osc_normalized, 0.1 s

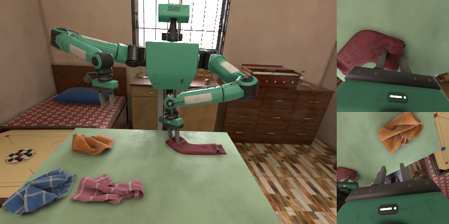R 483 -312 985, 1 0 -100, -34 -94 0, 41. L 475 21 797, 13 13 -98, -67 -71 -19, 37. Base. Camera 1306 -35 1320, -92 2 -40, 0 100 4

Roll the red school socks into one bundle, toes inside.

[0.000, 0.000, 0.000, 0.000, 0.000, 0.000, 0.26, 0.005, 0.006, 0.001, 0.014, -0.009, -0.001, 0.40, 0.000, 0.000, 0.000]
